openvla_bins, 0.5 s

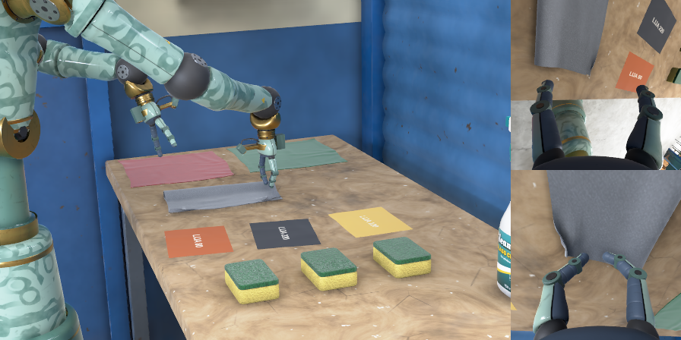R 28 25 1808, 5 96 28, -44 -23 87, 14, tips 0 -13 96, 0 12 97. L -181 -45 1729, 40 92 -1, 38 -18 -91, 83, tips 0 49 96, 0 -50 97. Camera 1417, -4 -96 -28

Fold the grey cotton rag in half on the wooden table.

130 133 126 128 128 128 42 128 128 128 128 128 128 128 128 128 128 128 128 255 128 128 128 128 128 128
